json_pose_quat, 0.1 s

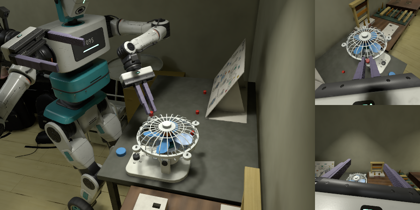R 414 -350 501, 96 22 -15, 20 -97 -14, 128. L 523 -120 198, 59 -35 -72, -51 -86 0, 16. Base. Camera 1002 -828 773, -45 71 -54, 86 50 -6
{"right": {"position": [0.414, -0.350, 0.501], "rotation": [0.118, -0.758, -0.032, -0.641], "gripper": 0.128}, "left": {"position": [0.523, -0.120, 0.198], "rotation": [0.099, 0.895, -0.246, 0.359], "gripper": 0.016}, "base": [0.000, 0.000, 0.000]}

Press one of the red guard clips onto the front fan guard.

{"left": {"position": [0.522, -0.121, 0.193], "rotation": [0.100, 0.895, -0.247, 0.359], "gripper": 0.000}}
